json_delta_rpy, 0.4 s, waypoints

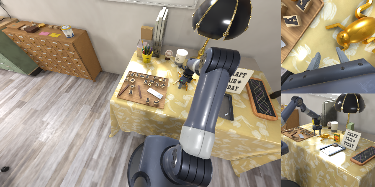R 618 -12 67, 0 -1 -100, 86 -50 1, 54. Base. Camera 10 172 751, 54 15 -83, 26 -96 0

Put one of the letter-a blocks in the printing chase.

{"arm": {"position": {"x": -6.3, "y": 108.2, "z": 0.3}, "rotation": {"roll": 0.8, "pitch": -0.1, "yaw": -8.5}}, "base": {"forward": -0.1, "left": 0.0, "turn_left": 0.0}}
